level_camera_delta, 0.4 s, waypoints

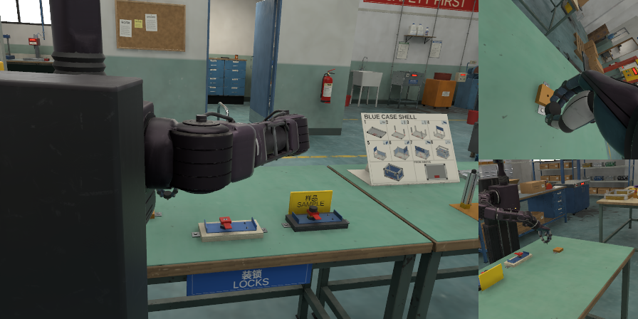R -185 415 977, -3 98 21, -99 -5 10, 18, tips 13 23 104, 20 53 105, 5 54 105, -8 35 47, -18 35 43. Base. Camera 504, 2 30 95, 100 -5 0

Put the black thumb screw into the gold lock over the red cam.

R613496454511456485485t501513496i499492497m500495498r500501499l501499501 B500500500
